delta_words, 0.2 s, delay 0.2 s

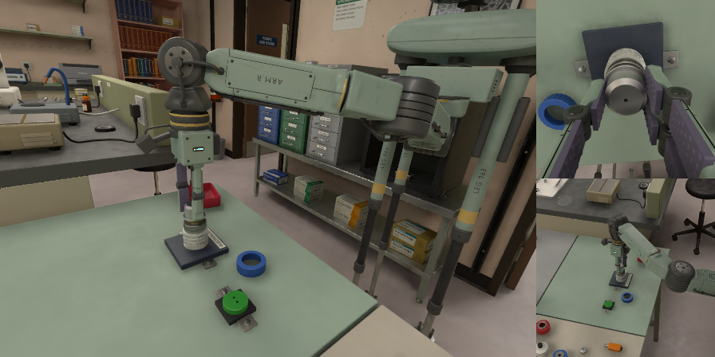R -126 236 443, 0 100 0, -51 0 86, 33. Camera 333, 2 36 93, 100 -6 0

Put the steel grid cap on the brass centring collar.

R down 4 ccw 17 close 33
